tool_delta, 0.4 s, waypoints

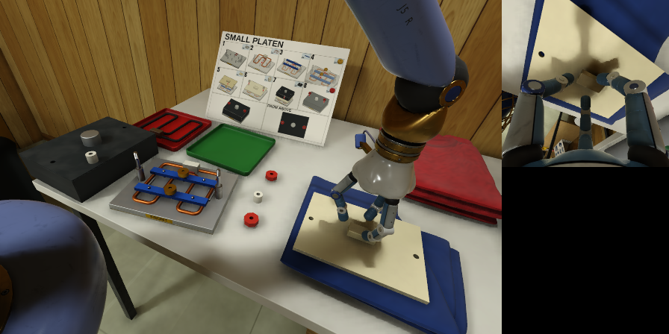R 224 340 312, -1 100 0, 91 1 -41, 40, tips 0 -28 147, 24 14 147, -24 14 147. Camera 416, 4 60 80, 100 -7 0

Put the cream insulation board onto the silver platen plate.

R499500523498501500501i500500500m500500500
